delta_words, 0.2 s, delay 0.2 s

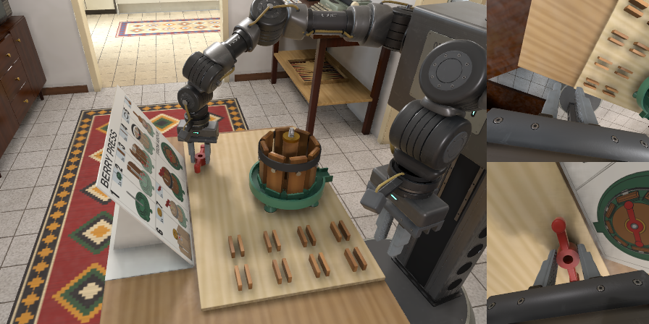R -124 636 869, 0 100 0, -100 0 9, 34. L 243 455 396, 0 100 0, -36 0 93, 24. Base. Camera 672, 1 60 80, 100 -1 0

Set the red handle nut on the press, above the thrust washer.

R right 15 up 94 near 8 ccw 2 close 34 L right 1 tipaway 0
